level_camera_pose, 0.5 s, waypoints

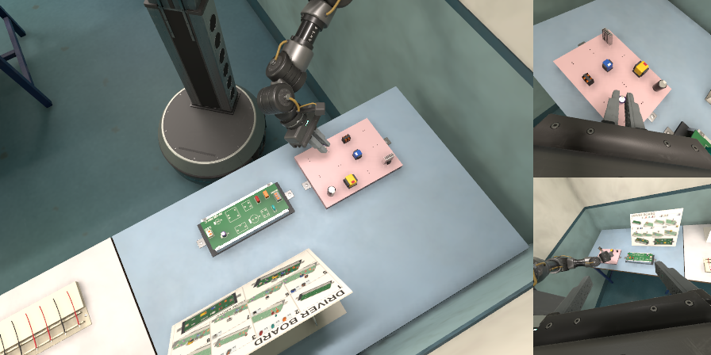R -443 425 587, 68 56 -47, -61 9 -79, 110. L 93 942 450, 61 74 -29, -43 0 -90, 11. Camera 1037, -7 93 36, 100 7 0
R389606397568556453439509421110 L523736362561574471457500410011

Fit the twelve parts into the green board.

R389606397568556453439509422110 L503736349534574442414500449000
